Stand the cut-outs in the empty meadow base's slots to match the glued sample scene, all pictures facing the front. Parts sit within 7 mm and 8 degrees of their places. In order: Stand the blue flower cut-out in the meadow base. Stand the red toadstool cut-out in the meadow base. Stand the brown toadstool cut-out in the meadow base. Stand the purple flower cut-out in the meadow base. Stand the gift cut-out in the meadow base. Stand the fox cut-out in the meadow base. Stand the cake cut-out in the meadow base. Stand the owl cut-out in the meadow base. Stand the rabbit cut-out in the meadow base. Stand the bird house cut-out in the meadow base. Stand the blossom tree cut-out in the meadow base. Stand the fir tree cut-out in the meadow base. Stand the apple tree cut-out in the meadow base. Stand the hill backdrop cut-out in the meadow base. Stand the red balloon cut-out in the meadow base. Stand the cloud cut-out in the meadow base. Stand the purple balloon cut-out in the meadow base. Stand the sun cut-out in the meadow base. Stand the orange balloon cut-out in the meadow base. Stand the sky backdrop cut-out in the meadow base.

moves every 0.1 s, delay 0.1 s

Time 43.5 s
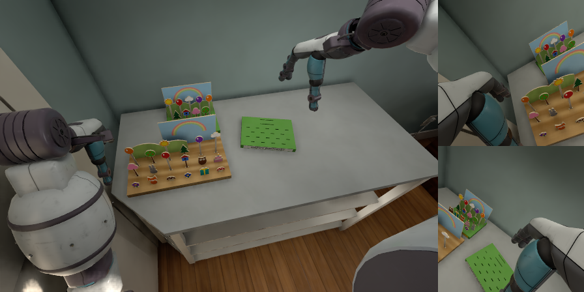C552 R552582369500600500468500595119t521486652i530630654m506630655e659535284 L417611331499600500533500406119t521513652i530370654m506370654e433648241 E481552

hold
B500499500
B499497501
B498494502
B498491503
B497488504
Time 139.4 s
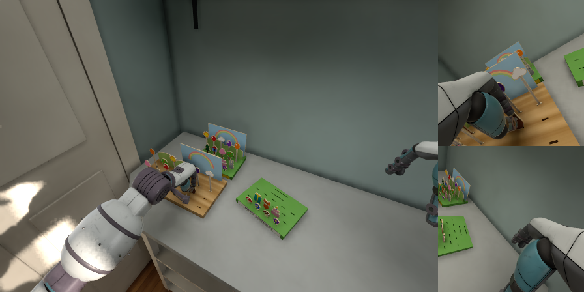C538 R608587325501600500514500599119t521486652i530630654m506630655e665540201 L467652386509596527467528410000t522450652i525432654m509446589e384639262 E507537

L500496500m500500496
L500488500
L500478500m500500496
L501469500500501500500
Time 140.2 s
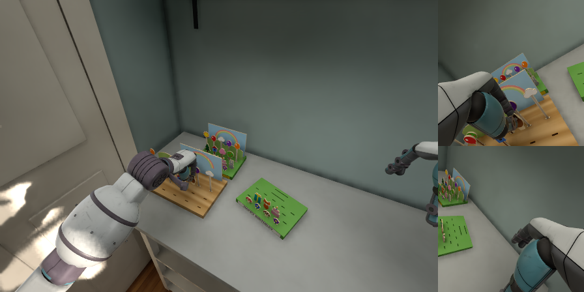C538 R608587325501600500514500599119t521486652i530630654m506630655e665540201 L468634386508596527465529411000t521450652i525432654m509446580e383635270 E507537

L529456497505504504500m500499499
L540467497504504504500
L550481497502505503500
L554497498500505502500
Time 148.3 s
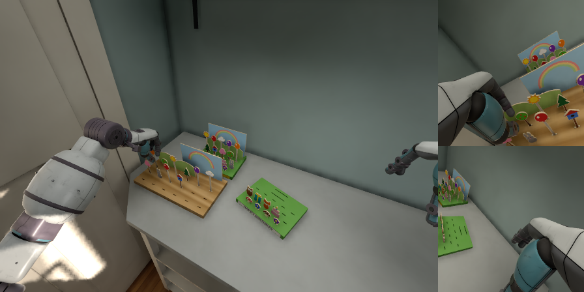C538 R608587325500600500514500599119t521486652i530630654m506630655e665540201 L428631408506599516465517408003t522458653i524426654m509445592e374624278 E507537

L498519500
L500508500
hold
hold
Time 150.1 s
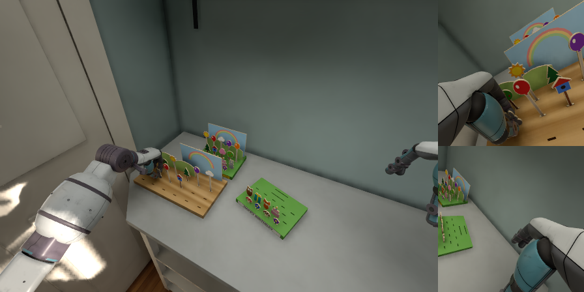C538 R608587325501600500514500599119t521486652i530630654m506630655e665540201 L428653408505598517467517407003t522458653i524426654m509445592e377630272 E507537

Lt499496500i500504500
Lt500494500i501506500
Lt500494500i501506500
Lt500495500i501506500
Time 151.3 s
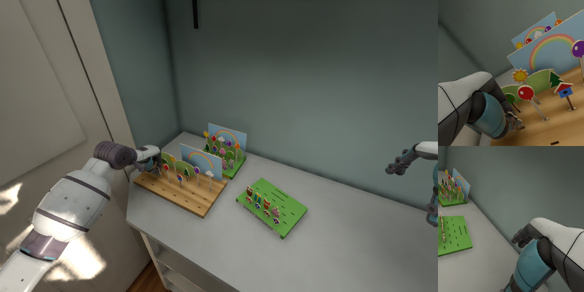C538 R608587325501600500514500599119t521486652i530630654m506630655e665540200 L428648408506598517467518407000t521450652i525433655m509446586e377629272 E507537

L505456498499502500500t502490497m500500496
L510451496499503500500
L517450493499503500500
L525453489499503500500m500499497e505491519
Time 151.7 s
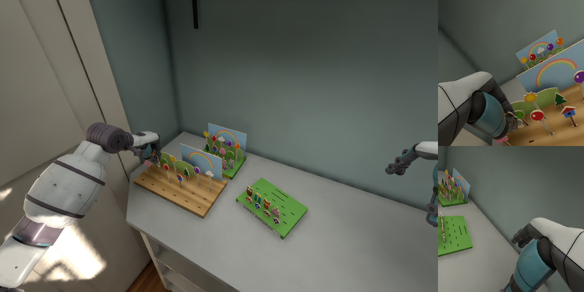C538 R608587325501600500514500599119t521486652i530630654m506630655e665540200 L431630407506598517465518408000t521451653i525433655m509446582e374624277 E507537

L534460485499503500500e510495518
L541468483499503500500e513498516
L546478481499503500500e516501514
L549487479499504501500e519505512
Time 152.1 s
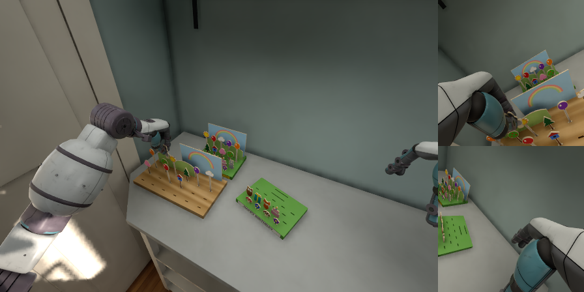C538 R608587325501600500514500599119t521486652i530630654m506630655e665540201 L446614400506599516461517410000t521450653i525433655m509445579e378622285 E507537

L551496478499504501500
L552502478499503500500
L552506478500503499500
L551509478500503500500
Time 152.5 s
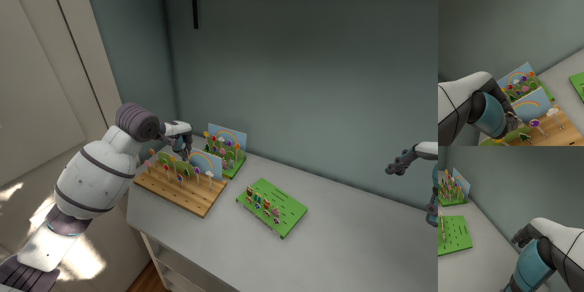C538 R608587325501600500514500599119t521486652i530630654m506630655e665539201 L467613391506599515457516411000t521450653i525433655m509445579e387625289 E507537

L550512478499503500500
L550514478499504500500
L549516478
L549516479500503500500
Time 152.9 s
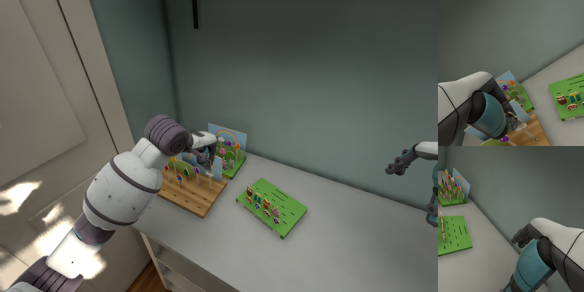C538 R608587325501600500514500599119t521486652i530630654m506630655e665539201 L488619382507599513452515413000t521450653i525433655m509445579e397630290 E507537

L550515479499503500500
L550515478499504500500
L550516478
L549516478500503500500
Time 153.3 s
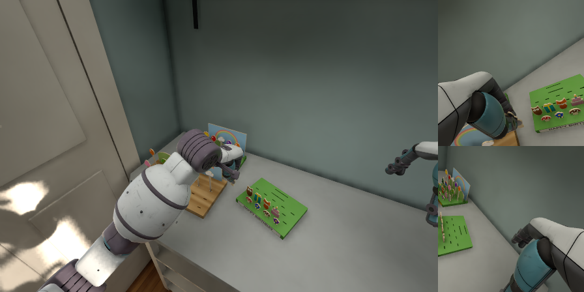C538 R608587325501600500514500599119t521486652i530630654m506630655e665539201 L509625373507599513448514415000t521450653i525433655m509445579e410635290 E507537

L549516478500504500500
L549516479499504500500
L550516479499503500500
L550515479500503500500t503490497m500499499e524501504
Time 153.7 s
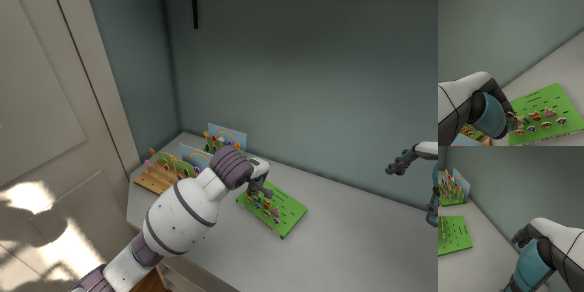C538 R608587325501600500514500599119t521486652i530630654m506630655e665539201 L529632363507599511445513418000t521450653i525433655m509445579e423640288 E507537

L548516478500503500500e514494512
L544516480500503500500e507488519
L535520485e507493511
L524522491500502499500
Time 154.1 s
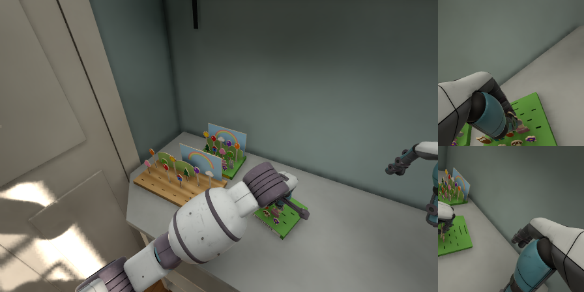C538 R608587325501600500514500599119t521486652i530630654m506630655e665539201 L549639355506599511441513420000t522451653i525433655m509444578e432638292 E507537

L513522494499502499500
L504517497
L500509500
hold
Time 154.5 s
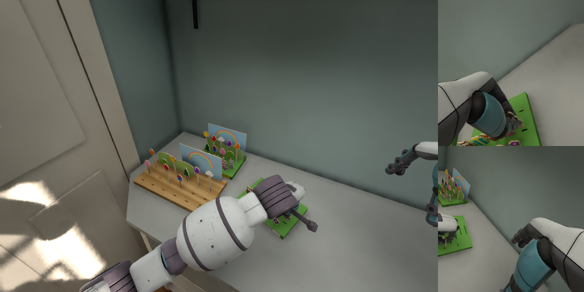C538 R608587325501600500514500599119t521486652i530630654m506630655e665540201 L554647352507599510440512421000t522451653i525433655m509444578e434639291 E507537

hold
L500500500
hold
L500502499502499501500
L499504498503499501500
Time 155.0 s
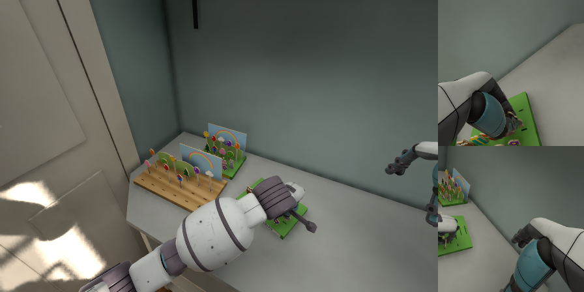C538 R608587325501600500514500599119t521486652i530630654m506630655e665540201 L554647353507599510440513421000t522451653i525433655m509444578e433639291 E507537

L499506498503499501500
L499506499
L500505499
hold
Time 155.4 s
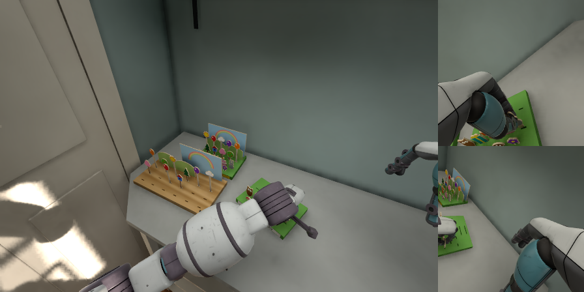C538 R608587325501600500514500599119t521486652i530630654m506630655e665540201 L553649352506599514441515421000t522451653i525433655m509444578e433640289 E507537

hold
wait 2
L500502500
L501503500
L501503501
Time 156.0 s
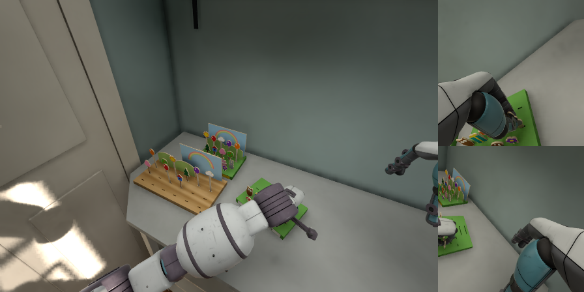C538 R608587325501600500514500599119t521486652i530630654m506630655e665540201 L553650352506599514441515421000t522451653i525433655m509444578e433640289 E507537

L501503501
L500505501501499501500
L500506500
L500505500
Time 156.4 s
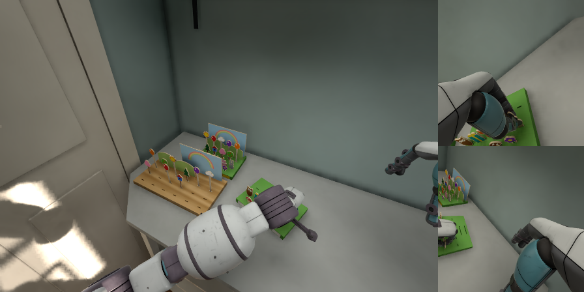C538 R608587325501600500514500599119t521486652i530630654m506630655e665540201 L554652352505599515441515420000t522451653i525433655m509444578e433641288 E507537

L500504500
L500504500
hold
L500501500
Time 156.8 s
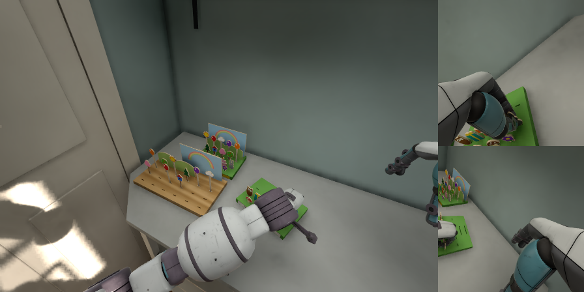C538 R608587325501600500514500599119t521486652i530630654m506630655e665540201 L554654352505599515441515420000t522451653i525433655m509444578e433641288 E507537

hold
hold
hold
Lt502494499i501507498
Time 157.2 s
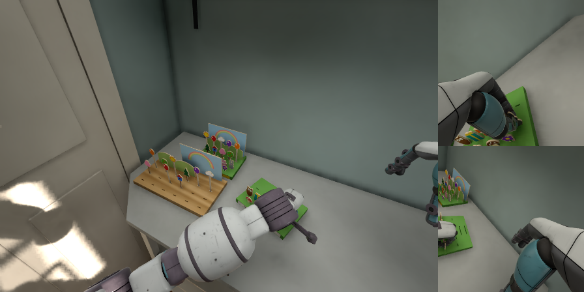C538 R608587325501600500514500599119t521486652i530630654m506630655e665540201 L554654352505599515441515420000t522451653i525433655m509444578e433641287 E507537

Lt500499500i500501500
Lt500501500i500499500
hold
Lt500501499i500500499
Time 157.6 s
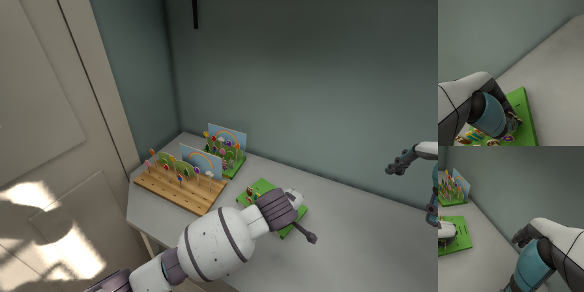C538 R608587325501600500514500599119t521486652i530630654m506630655e665540201 L554654352505599515441515420000t521452653i525431656m509444578e433641288 E507537

Lt501501500i500499500
Lt501505500i500496500
Lt500507500i499493499m500501506
Lt500506500i499495499m500503509
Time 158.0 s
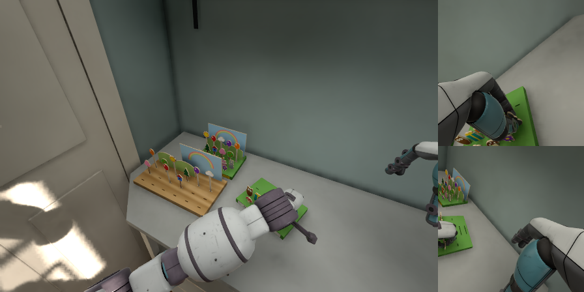C538 R608587325501600500514500599119t521486652i530630654m506630655e665540201 L554654352505599515441515420000t522455653i525429655m509444578e433641287 E507537

Lt499502500i499497500m500501510
Lm500499505
Lm499498504
Lm499500503
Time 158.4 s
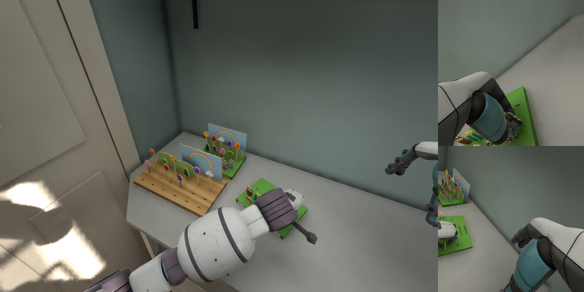C538 R608587325501600500514500599119t521486652i530630654m506630655e665540201 L554654352505599515441515420003t521458653i524425655m509445588e433641287 E507537

Lm500501504
L500497500m500500502
L500490500m500500502
L499481501
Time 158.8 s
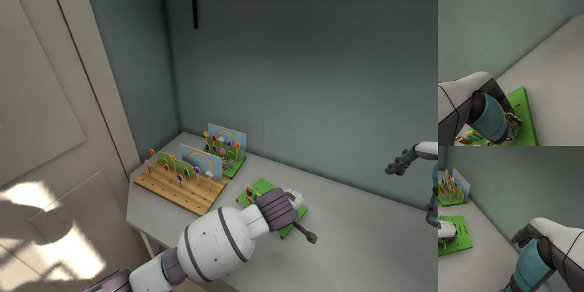C538 R608587325501600500514500599119t521486652i530630654m506630655e665540201 L554653352505599515441515420003t521458653i524425655m509445592e433641287 E507537

L496473502e501492512
L486471506498498501500e495490514
L471473512496497502500e487489514
L459478518494496503500e480488514
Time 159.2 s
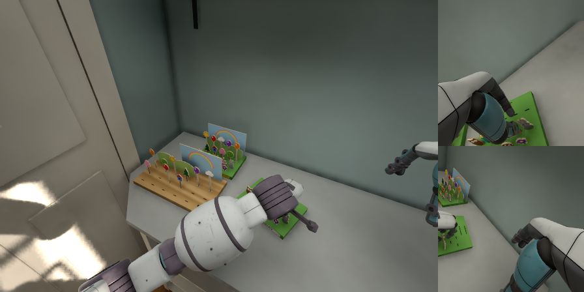C538 R608587325500600500514500599119t521486652i530630654m506630655e665540201 L550642354504599514443514419003t521458653i524425655m508445593e433638292 E507537

L452483521492496504500
L450486523490496506500
L450487524489496506500
L449487524490496506500
